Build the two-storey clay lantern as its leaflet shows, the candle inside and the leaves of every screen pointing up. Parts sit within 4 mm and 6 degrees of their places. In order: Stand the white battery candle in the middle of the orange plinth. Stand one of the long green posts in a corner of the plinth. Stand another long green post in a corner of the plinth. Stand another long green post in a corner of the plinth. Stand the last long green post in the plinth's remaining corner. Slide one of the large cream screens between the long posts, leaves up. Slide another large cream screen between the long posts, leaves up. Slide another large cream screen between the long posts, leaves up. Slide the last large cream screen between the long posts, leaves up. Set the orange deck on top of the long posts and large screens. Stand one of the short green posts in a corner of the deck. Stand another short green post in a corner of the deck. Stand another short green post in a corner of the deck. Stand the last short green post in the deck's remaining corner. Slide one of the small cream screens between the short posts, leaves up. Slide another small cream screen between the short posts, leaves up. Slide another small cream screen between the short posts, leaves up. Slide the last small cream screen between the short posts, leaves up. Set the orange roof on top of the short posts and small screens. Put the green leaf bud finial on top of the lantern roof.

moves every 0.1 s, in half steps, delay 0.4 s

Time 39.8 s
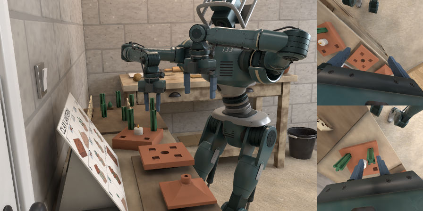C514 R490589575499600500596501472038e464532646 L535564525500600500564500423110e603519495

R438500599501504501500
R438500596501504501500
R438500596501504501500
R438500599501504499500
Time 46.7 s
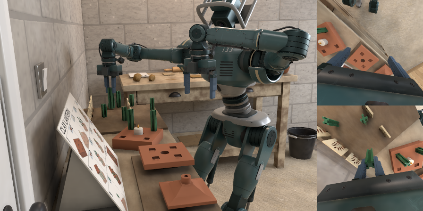C514 R443577611499600502593501463022e466537680 L534564525500600500564500423110e603519495

R535512390499494501500
R534518391499494501500
R531528400e517502409
R526538418500496500500
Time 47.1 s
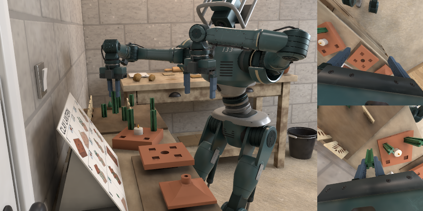C514 R450577587499600501594501467022e463535660 L535564525500600500564500423110e603519495

R516538443
R509534471
R502528490
R500522497
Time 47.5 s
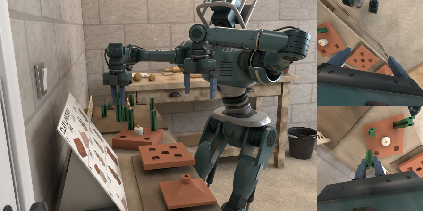C514 R457581565499600501595501470022e465536638 L535564525500600500564500423110e603519495

R501516499
R500510500
R499506501
hold
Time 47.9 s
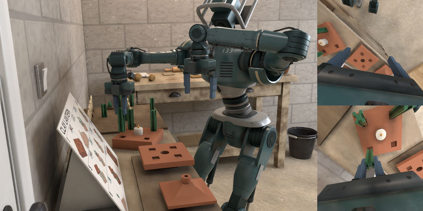C514 R459588557499600501596502471022e467539631 L534564526500600500564500423110e603520496

R500500500
hold
hold
R501504501500498500500
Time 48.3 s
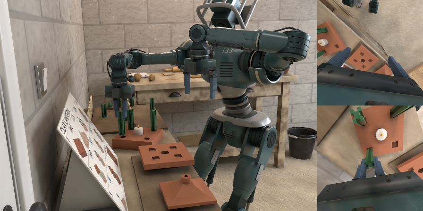C514 R459591557499600501596501471022e467540631 L535564526500600500564500423110e603520495

R501510501
R500514503
R499514501
R500514500
R500512500
R500510500
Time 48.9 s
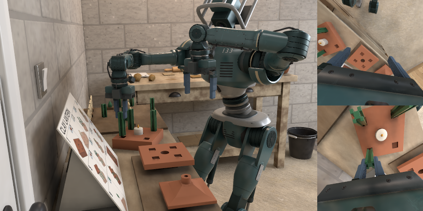C514 R459592557499600501596501472022e467541631 L535564526500600500564500423110e603520495

R500506500
hold
R500500500
hold
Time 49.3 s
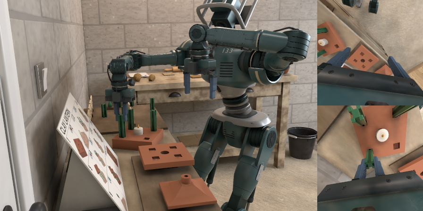C514 R459595557499600501596501472022e467542631 L535564525500600500564500423110e603520496

hold
R500500500499500501516
hold
hold
hold
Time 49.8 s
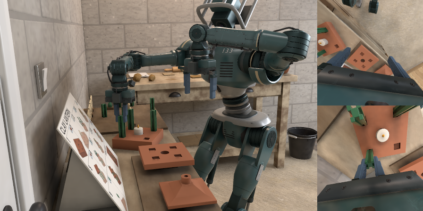C514 R459596557499600501596501472022e467542631 L535564526500600500564500423110e603520496

R500492500
R500478500
R500462503
R498456510
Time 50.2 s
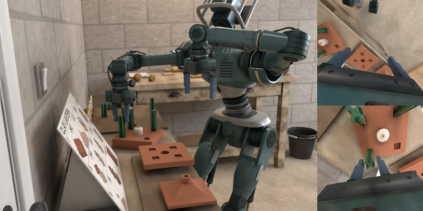C514 R459596557498600500596502472038e467542631 L535564526500600500564500423110e603520495

R495460534501504499500
R491470562500510500500e484482563
R487480587500514500500
R486490601500514500500
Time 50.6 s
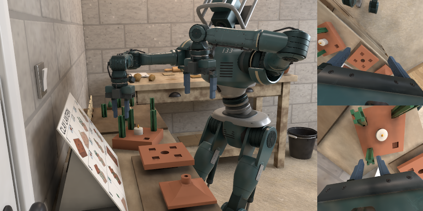C514 R459590557498600500596502472038e467541632 L535564525500600500564500423110e603520495

R486496607501514499500
R484500611501514499500
R484500608501514499500
R483500610501516499500e513496607
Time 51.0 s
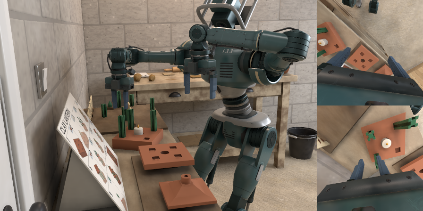C514 R457584571498600500594502465038e464537643 L535564526500600500564500423110e603520496

R484500608500516500500
R484500608500514500500
R486502610501514499500
R484500608501514499500
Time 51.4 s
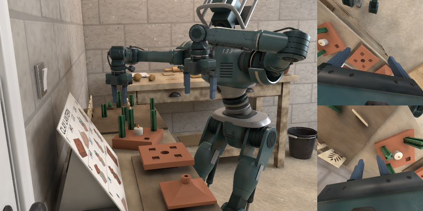C514 R454584594498600501590502456038e463539665 L534564526500600500564500423110e603520496

R484500608500516500500
R484500608500516500500
R483500607501514499500
R483500610501514499500
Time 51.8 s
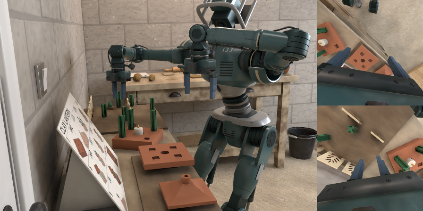C514 R451584617499600500584501446038e469539687 L535564526500600500564500423110e603519495

R483498610501516501500
R484498608501516501500
R484500608500514500500
R483500610500514500500
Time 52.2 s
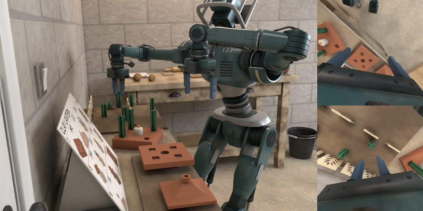C514 R448584640499600500578501437038e479540705 L535564525500600500564500423110e603519495

R483500607501516501500
R484500608503516500500e549506534
R484500608501514499500e544508528
R483500610500514500500e540504523
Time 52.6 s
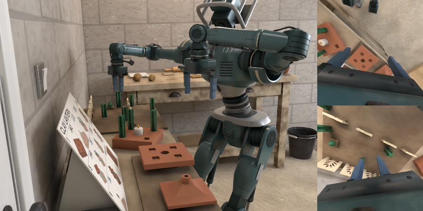C514 R445584663499600500571501429038e492540718 L535564525500600500564500423110e603519495

R484504608500516500500e536500519
R485508605501514501500e530500516
R487516593501512501500e523502511
R489522569501510501500e512500508
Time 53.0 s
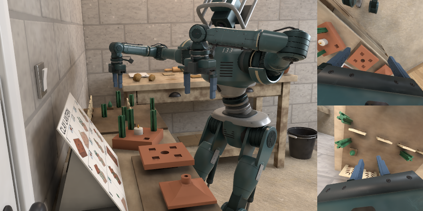C514 R441584686499600500563501422038e503541725 L535564525500600500564500423110e603519495

R493522544500508500500e510500505
R496518520e501500501
R500516506e499500501
R500510500e501500501
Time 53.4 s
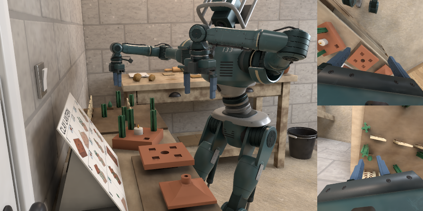C514 R439587707499600500555501416038e510541728 L535564526500600500564500423110e603519495

R499506499e500500500
Re500500500
hold
hold
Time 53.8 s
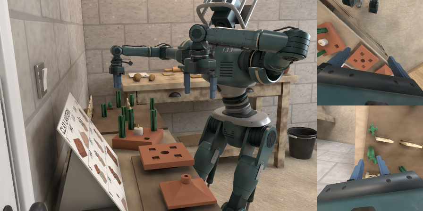C514 R438590711499600500553501415038e511541729 L535564525500600500564500423110e603519495

R503508497
R503516494
R502528496
R500536497500498500500
R500538500
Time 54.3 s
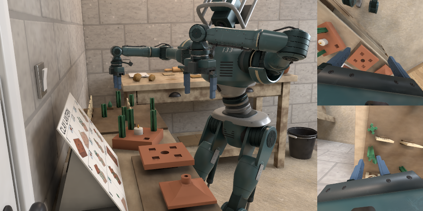C514 R438591711499600500553501415038e511541729 L535564526500600500564500423110e603519495

R500532500
R500520500
R500510500
hold
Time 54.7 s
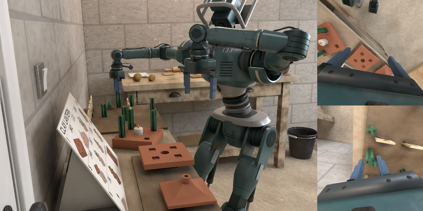C514 R438597710499600501553501415038e511541729 L535564526500600500564500423110e603519495

hold
hold
R500498500500500500479
hold
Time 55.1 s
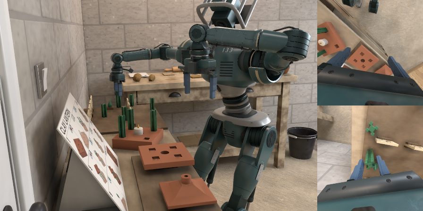C514 R438601710499600501553501415038e511540729 L535564526500600500564500423110e603519495

R500500500
hold
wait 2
R500492500500500500493
R501474499500500500504
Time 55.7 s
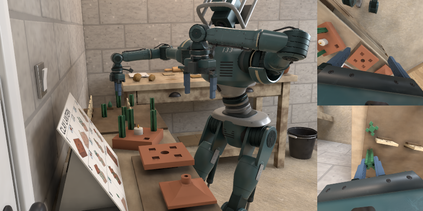C514 R438601710499600501553501415022e511540729 L535564526500600500564500423110e603519495

R503448489500496500500e500502500
R507424475500492500500e497504500
R512414457500488500500e493502498
R519418437501488499500e483500493
R524428419501488499500
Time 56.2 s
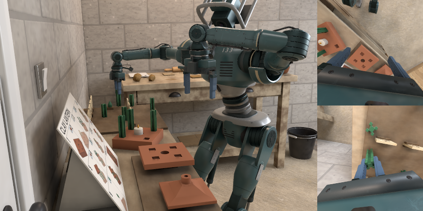C514 R438597710499600500554501416022e511540729 L534564526500600500564500423110e603519495

R526442406500488500500
R529454401500486500500
R531464400499488499500
R531470397499488499500
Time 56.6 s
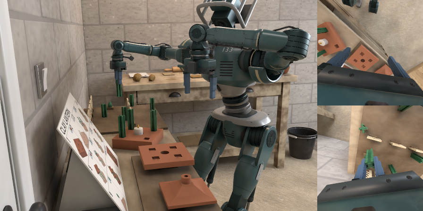C514 R441580699499600501560501420022e510541728 L535564526500600500564500423110e603519495

R531476394499488499500
R531480391499486499500
R531484394499486499500
R531486394500488500500
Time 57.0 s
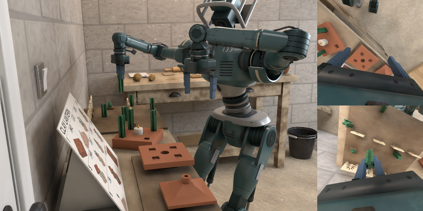C514 R447571678499600501567502426022e503540725 L535564526500600500564500423110e603519495

R531490394500488500500
R531492391499488499500
R531494391499488499500
R533496393499488499500e443488419
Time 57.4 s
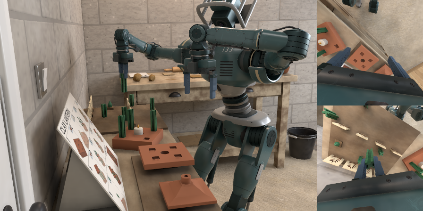C514 R454566656499600501574502433022e491539717 L535564526500600500564500423110e603519495

R533498393500486500500e448484415
R531496394500486500500e452486408
R531500391499488499500e458488403
R531502391499488499500e467482403
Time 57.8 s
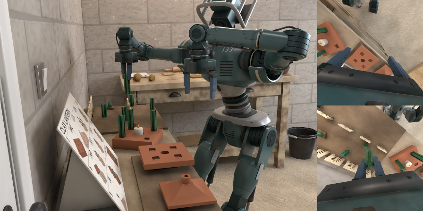C514 R460565633499600501580501439022e478538703 L534564526500600500564500423110e603519495

R531502394500488500500e475474404
R531504394499488501500e483476400
R531508394499488501500e490484399
R530514393499486499500
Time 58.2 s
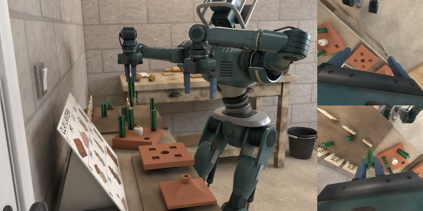C514 R467565610499600501585501447022e467535683 L534564526500600500564500423110e603519495

R531516394499488499500
R531520394499488501500
R530528395499488501500
R529538398499486499500
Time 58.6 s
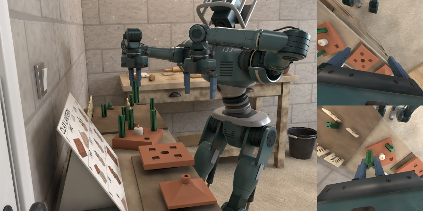C514 R473566588499600501589502455022e463530662 L535564526500600500564500423110e603519495

R526550404499486499500
R521558422499488501500
R516564443499490501500e518524451
R509558468e510520475
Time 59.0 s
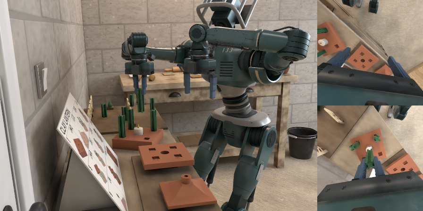C514 R480571566499600501593501463022e465531640 L535564526500600500564500423110e603519495

R502546485497496500500
R499530496
R500520500500500500500
R500516500
